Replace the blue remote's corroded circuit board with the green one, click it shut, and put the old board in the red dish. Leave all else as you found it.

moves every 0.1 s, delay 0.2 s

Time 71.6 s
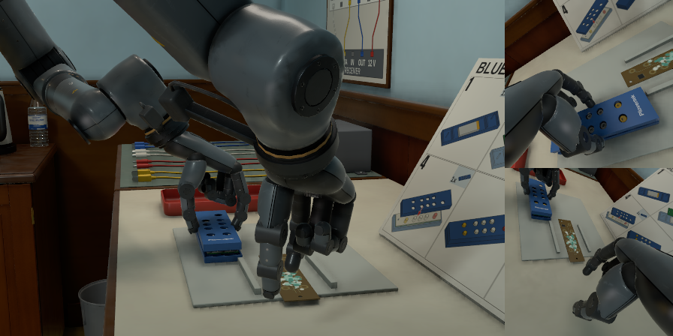C510 R510549385488599507551500586027t517516624i526576625m506543575r487540566e450450312 L488557461504599489407500464029t515486623i526427625m506455564r486457556e407508529

L500502500
Lt506475495i498524493
hold
hold
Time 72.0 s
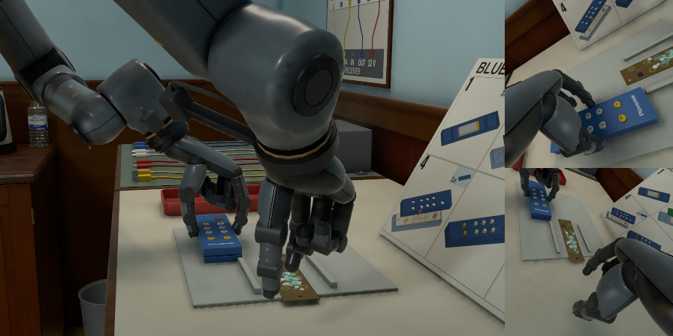C510 R510549385488599507551500586027t517516624i526576625m506543575r487540566e450450312 L488559461504599489407500464029t515486623i526427625m506455564r486457556e407508529

L500501500t506465491i497533488
L500502500t506463490i497535487
L499503500t506462489i497535486
L499505500e502499501
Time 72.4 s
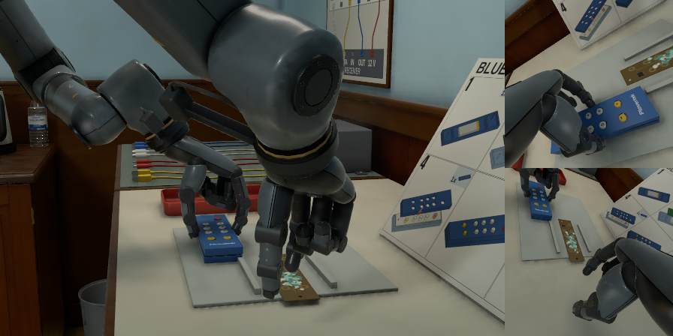C510 R510549385488599507551500586027t517516624i526576625m506543575r487540566e450450312 L488559461504599489407500464028t516486623i526427625m506455564r486457556e407508529

L500508501
L500509501
L499511501
L499513501
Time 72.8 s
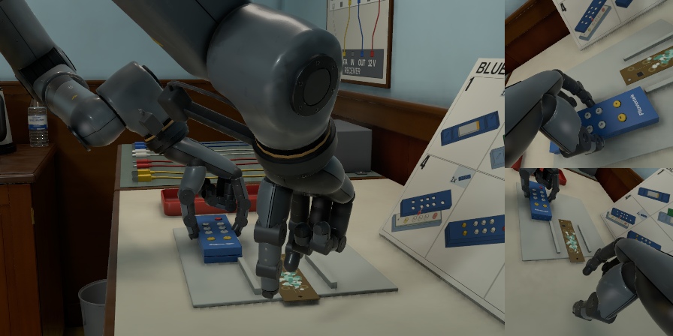C510 R509549385488599507551500586027t517516624i526576625m506543575r487540566e450451312 L488559461504599489407500464028t515485623i526427625m506455564r486457556e408508529

L499513501t505463490
L499513501
L499512501
hold
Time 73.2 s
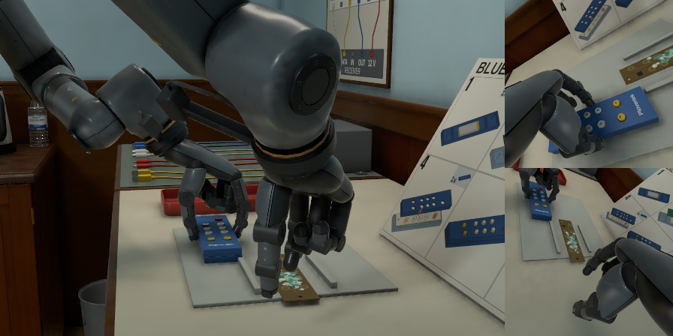C510 R509549385488599507551500586027t517516624i526576625m506543575r487540566e450451312 L488560461505599489407501464028t514485623i526427625m506455564r486457556e407508529

hold
L499509501
L499506501
L499502501
L499499501
L499495501
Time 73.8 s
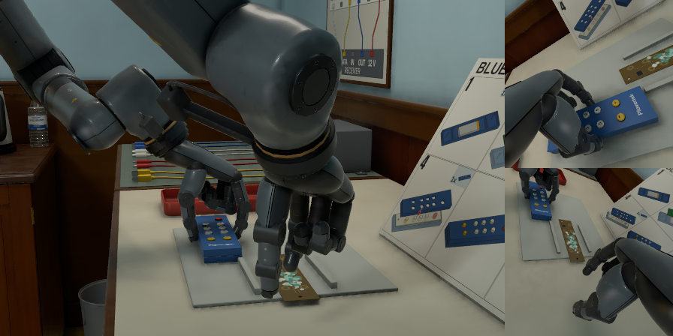C510 R509549385488599507551500586027t517516624i526576625m506543575r487540566e450451312 L488560460505599489407500464028t513485623i526427625m506455564r486457556e407508529

L500492501
L500493500
L500496500
hold
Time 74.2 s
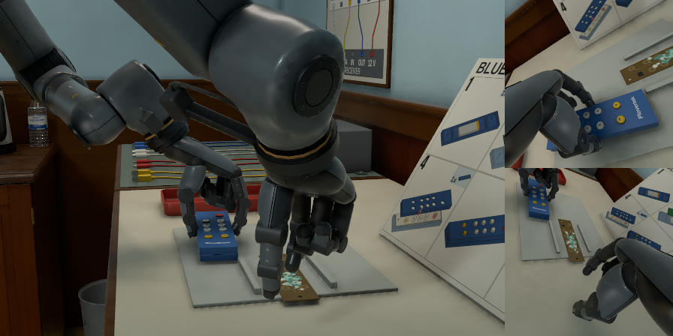C510 R510549385488599507551500586027t517516624i526576625m506543575r487540566e450450312 L488558461504599489407500464027t511485623i526427625m506455564r486457556e407508529

Lt509464491i497534487
hold
hold
hold
L500501500t509465491
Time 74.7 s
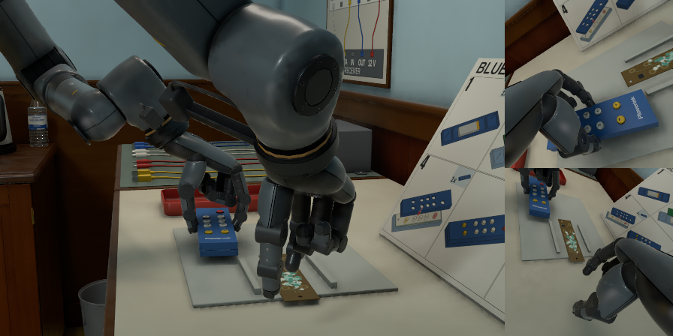C510 R510549385488599507551500586027t517516624i526576625m506543575r487540566e450450312 L488557461504599489407500464028t511485623i526427625m506455564r486457556e408508529

L500502500
L500503500
L499502500
L499501500t507473495i498526492
L500501500t502491499i499509498
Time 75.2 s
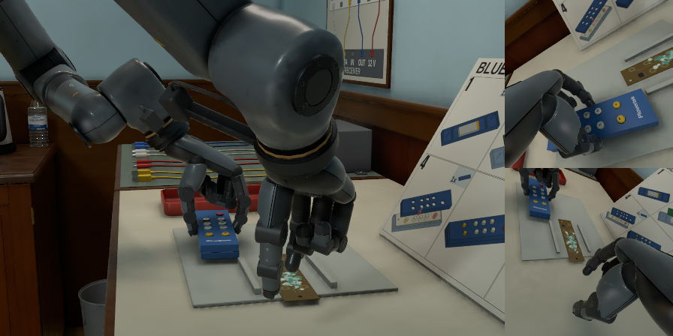C510 R510549385488599507551500586027t517516624i526576625m506543575r487540566e450450312 L488558461504599489407500464028t512485623i526427625m506455564r486457556e407508529

Lt500501500i500499500
Lt500501500i500499500
Lt500501500i500499500
Lt500502500i500498500
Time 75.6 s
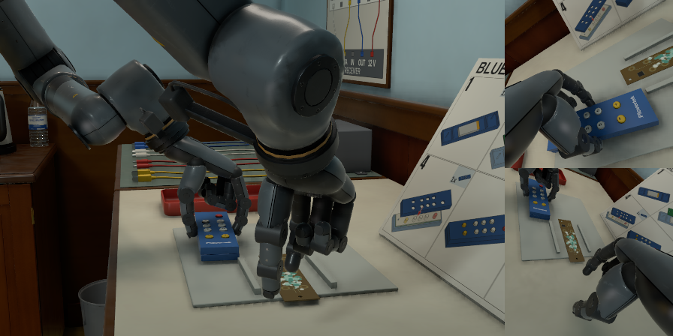C510 R510549385488599507551500586027t517516624i526576625m506543575r487540566e450450312 L488559461504599489407500464031t512487623i526426625m506455564r486457556e407508529

Lt501505500i501495500m500500502r500501502
Lt503506500i501491500m500501505r500501505
Lt504503500i501494500m500500506r500501505
Lt503500500m500500506r500501505
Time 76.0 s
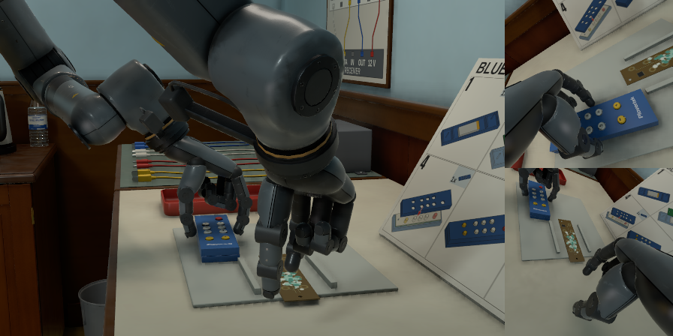C510 R510549385488599507551500586027t517516624i526576625m506543575r487540566e450450312 L488559461504599489407500464036t512491623i526422625m506455565r486457557e407508529

Lt502498500m500500506r500501505
Lr500501504
Lm500500503r500501503
hold
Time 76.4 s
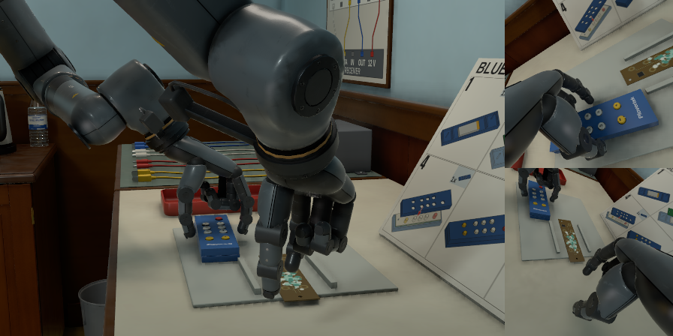C510 R510549385488599507551500586027t517516624i526576625m506543575r487540566e450450312 L488559461504599489407500464039t516492623i527417625m506456573r487459564e407508529

Lr500500501
Lr500500501
L500498500
L500496500
L501491498
L504487494t501498500i500503500
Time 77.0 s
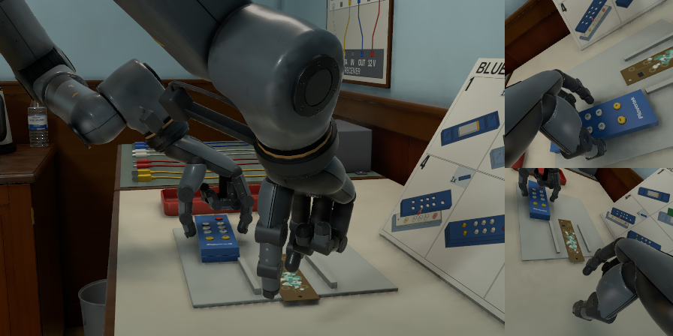C510 R510549385488599507551500586027t517516624i526576625m506543575r487540566e450450312 L488558461504599489407500464038t516491623i527417625m506456575r487460567e407508529

L510487486501499501500t501492500i499509500e519501490
L517489477502499501500t501488500i499512500e528503481
L523493469503499501500t500489500i499510500e534505470
L526497464504499501500t500492500e536504463
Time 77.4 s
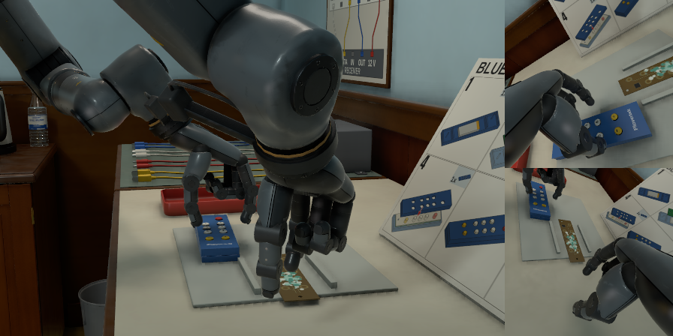C510 R509549385488599507551500586027t517516624i526576625m506543575r487540566e450451312 L491553457503599490407499464031t517487623i526423625m506456575r487460567e411508527

L527499462504498501500t500500501i500504499e536501459
L527499462504498501500t501489498i499515496m500500498r500500498
L526501465504498501500t500499500i500500501m500501500r500501500
L523504469503499501500t500492498i499506499m500500499r500500499
